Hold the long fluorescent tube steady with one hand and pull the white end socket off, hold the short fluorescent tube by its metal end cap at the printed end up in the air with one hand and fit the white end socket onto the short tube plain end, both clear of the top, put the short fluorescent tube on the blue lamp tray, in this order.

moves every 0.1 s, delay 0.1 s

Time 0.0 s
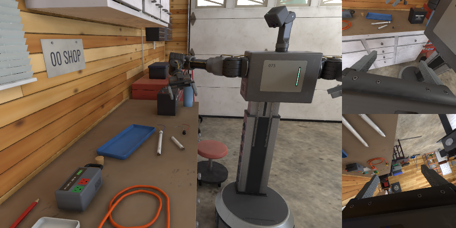C520 R515566499520552417598490517110e514537619 L659552458422548540549508587110e766541461

hold
R499501500501502498500
R498503499502505495494
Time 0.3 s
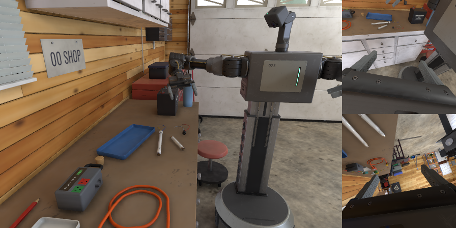C520 R515566499520552417598489517110e514537619 L659552458422548540549508587110e766541461

R495505497505509489500
R492508494507514482493
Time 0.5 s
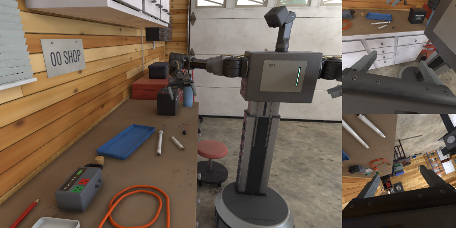C520 R514567499519553417598482511104e513536618 L659552458422548540549508587110e766541461

R489511493510520476500
R488513492511523473494
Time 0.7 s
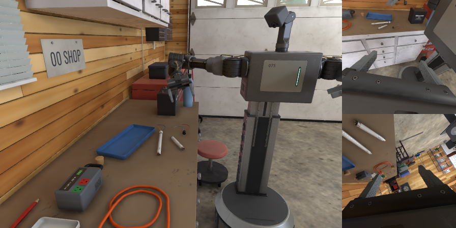C520 R512569497517556419594466496097e511535616 L659552458422548540549508587110e766541461

R487514492512525470500
R487515491512526470494e487496482
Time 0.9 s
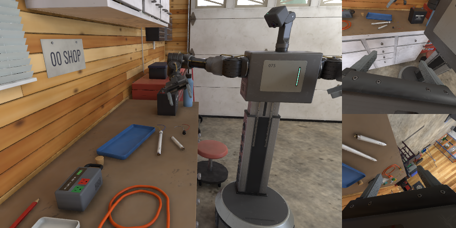C520 R509572495515559421583449477091e509534613 L659552458422548540549508587110e766541461

R486515492512527470500e487499483
R486514492511528472494
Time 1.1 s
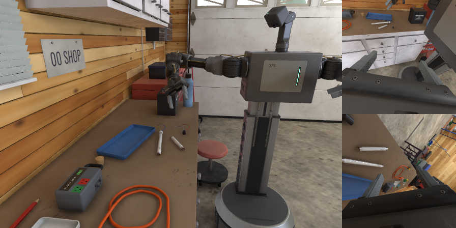C520 R507575494513563424565436458085e506533609 L659552458422548540549508587110e766541461

R486514492511530472500
R487515492511530472493
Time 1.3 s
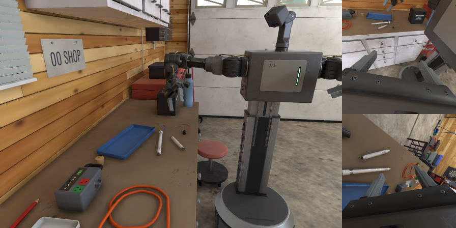C520 R504578492511567426541429442079e504533605 L659552458422548540549508587110e766541461

R487515491510530472500
R487514491509530473494
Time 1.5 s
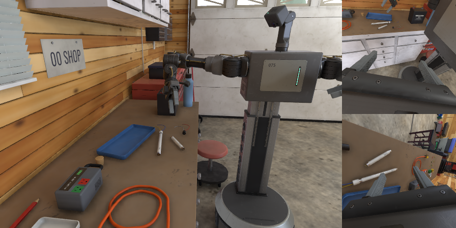C520 R501581490509570429513429431072e502532601 L659552458422548540549508587110e766541461

R487514492509531474500
R487514492509532475494e490503480
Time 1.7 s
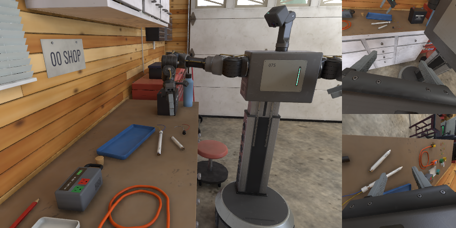C520 R498584488507573432484433427066e500532598 L659552458422548540549508587110e766541461

R487514492509533476500e490504479
R487514492509533475494e490505479
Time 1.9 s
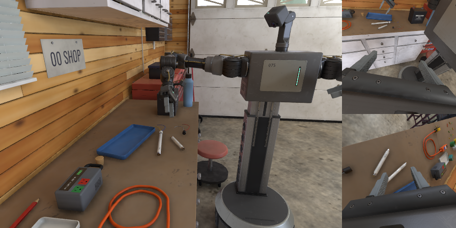C520 R496587487505576435457443430060e498533593 L659552458422548540549508587110e766541461

R486514492508534476500
R486514491508534477494
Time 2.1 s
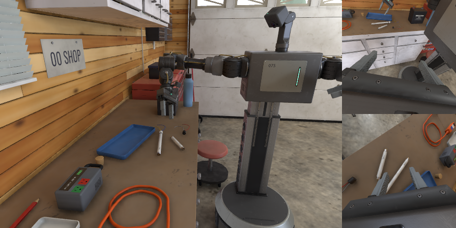C520 R493590485504579439433457440054e496533589 L659552458422548540549508587110e766541461

R487514492507535478500
R487514492507535478495
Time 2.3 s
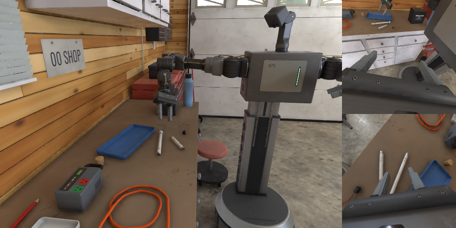C520 R490593483502582443414472457048e494534584 L659552458422548540549508587110e766541461

R488513493506532481500
R490511494506528484500
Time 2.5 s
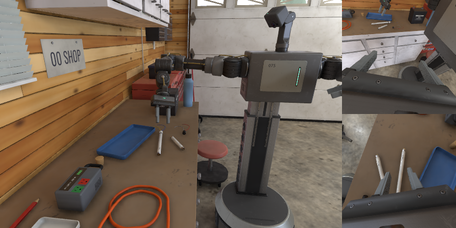C520 R488596482501584446404486477043e493534580 L659552458422548540549508587110e766541461

R493508496504522488500
R496505497503514492500
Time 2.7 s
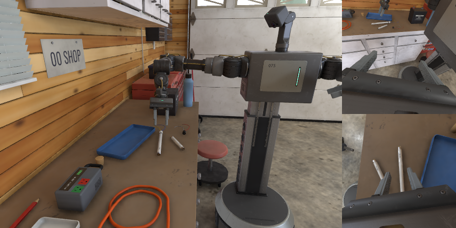C520 R486598481500586449400496493043e492534577 L659552458422548540549508587110e766541461

R498503499502507496500
R499501499501503498500
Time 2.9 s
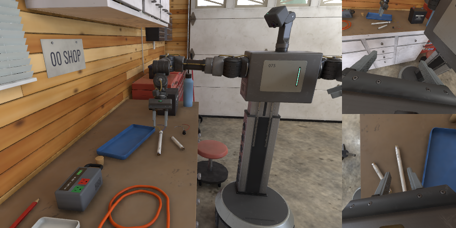C520 R485598480500587450400499499043e492535576 L659552458422548540549508587110e766541461

hold
hold
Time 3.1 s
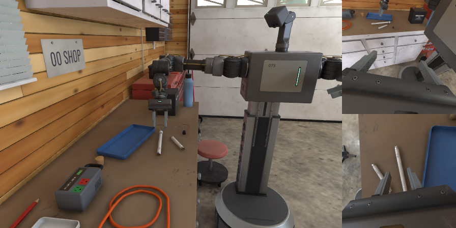C520 R485598480500587450400500500043e492535575 L659552458422548540549508587110e766541461

R500501500500500500496
R500506497
R500513492500499500493
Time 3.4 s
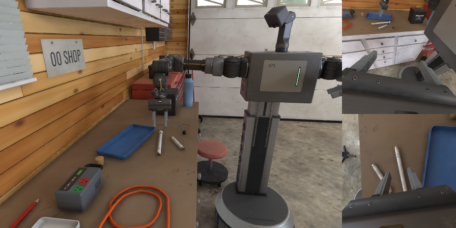C520 R485599480500587450400500500043e492535575 L659552458422548540549508587110e766541461

R500521486500499500495
R500528482499500500494
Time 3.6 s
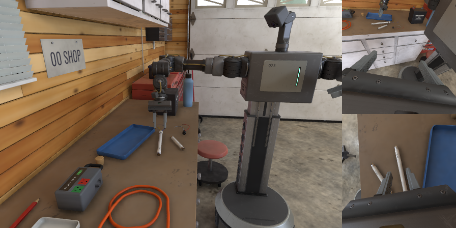C520 R485602478501587450400500499034e491536572 L659552458422548540549508587110e766541461

R500529484
R500526488500500501500
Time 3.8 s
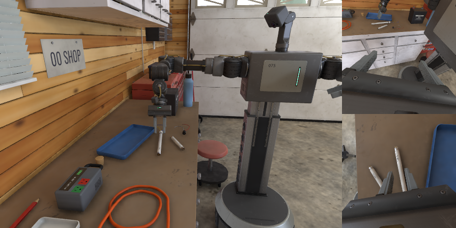C520 R485608474501587450400501499030e491537569 L659552458422548540549508587110e766541461

R500522493
R500519496500500500497
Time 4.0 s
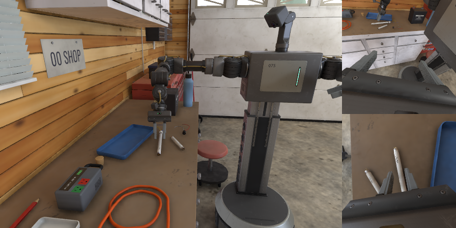C520 R485613472500587450400500499030e490538566 L659552458422548540549508587110e766541461

R500517499
R500514500
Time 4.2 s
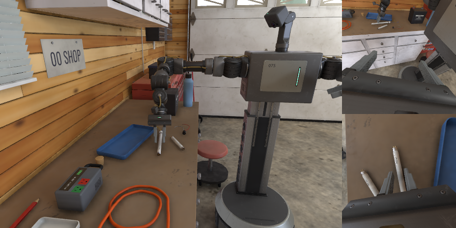C520 R485617472501587450400500499027e490538565 L659552458422548540549508587110e766541461

R500509501
R500503500
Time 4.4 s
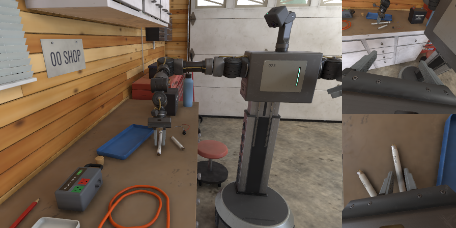C520 R485620472501587450400500499027e490539564 L659552458422548540549508587110e766541461

hold
R500499500500500500493
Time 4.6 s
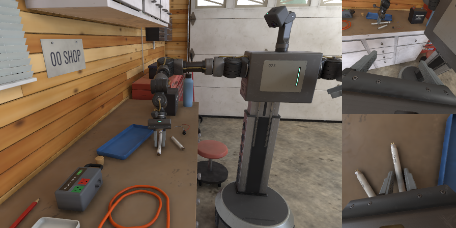C520 R485620472501587450400500499027e490539564 L659552458422548540549508587110e766541461

hold
R500500500500500500493
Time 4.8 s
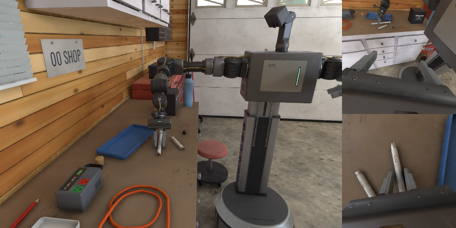C520 R485620472501587450400500499020e490539564 L659552458422548540549508587110e766541461

R500500500500500500493
R501500500500500500493
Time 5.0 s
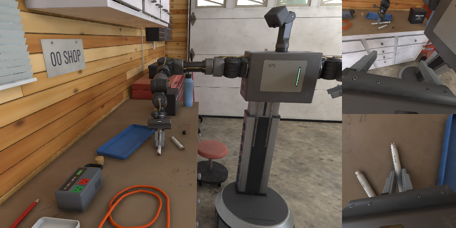C520 R485620472501587450400500499016e490539564 L659552458422548540549508587110e766541461

hold
R500500500500500500494
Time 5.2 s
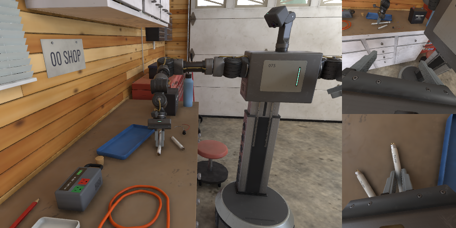C520 R485620472501587450400500499015e490539564 L659552458422548540549508587110e766541461

hold
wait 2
R500492500
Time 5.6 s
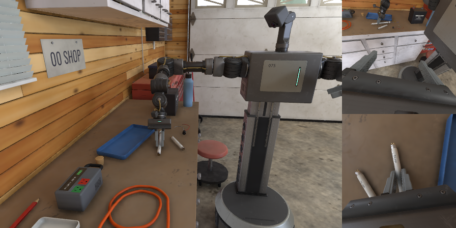C520 R485620472501587450400500499015e490539564 L659552458422548540549508587110e766541461

R500482500
R501467500
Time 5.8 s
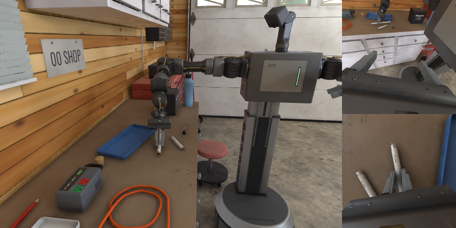C520 R485617472501587450400500499015e490538565 L659552458422548540549508587110e766541461

R501454500
R502445500
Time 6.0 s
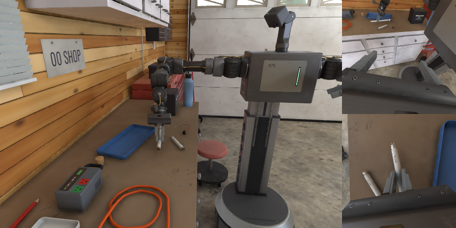C520 R485608472501587450400500499015e491537567 L659552458422548540550508587110e766541461

R505440499500499500500
R515444498499496500500
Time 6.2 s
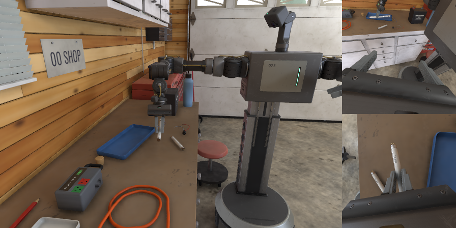C520 R486596471501586450400500499015e491536567 L659552458422548540549508587110e766541461

R526451496498492501500
R538463495497482502500
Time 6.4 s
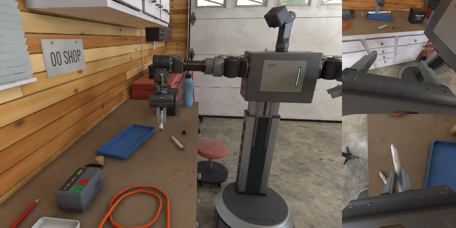C520 R491586471503586449400500494015e491535566 L659552458422548540550508587110e766541461

R546474494495473502500
R554485493493468502500
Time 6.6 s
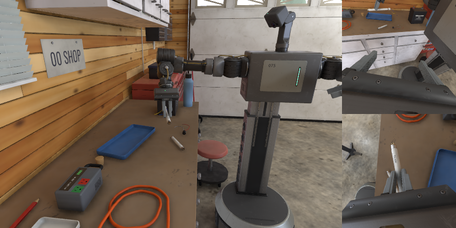C520 R500580470510584447403497477015e490535566 L659552458422548540550508586110e766541461

R561491492492466502500
R566495492493466502500 L497501498502498498500
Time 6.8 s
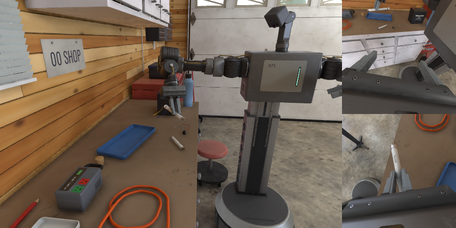C520 R511578468521582446411494455015e490535565 L659552458422548540550508586110e766541461

R567495492493467502500 L492502495505496496492
R568496493493466502500 L484504489509493493500
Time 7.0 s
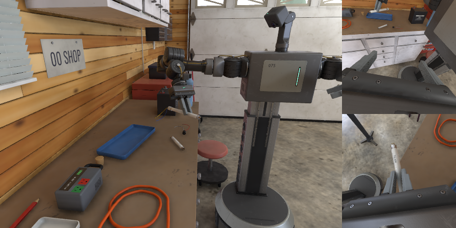C520 R525577467532580448423490437015e490535561 L658552457422549540547504588110e765541460

R567497493493466501500 L476506485513490490484
R566497494493466501500 L470507481517488487500
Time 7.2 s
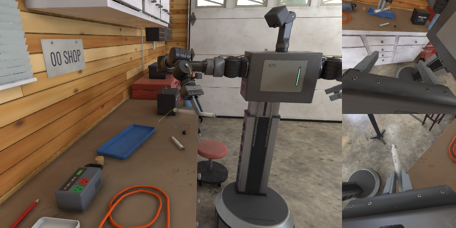C520 R538577466542578453440485421015e490536555 L653554455423550539542493591094e760540457

R565497494493467502500e502498460 L467508480518486485493
R566496495492466502500 L466507479519486484500
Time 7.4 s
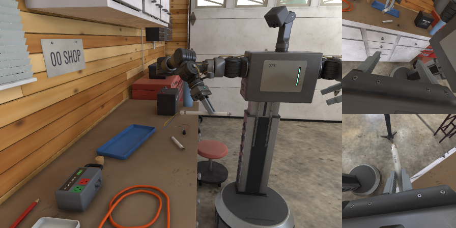C520 R551576465551576461460480410015e490537547 L647555450425553539532477592087e752539453

R565495495492466502500 L467507480518486485492
R565497497493467502500 L468507480518485485500
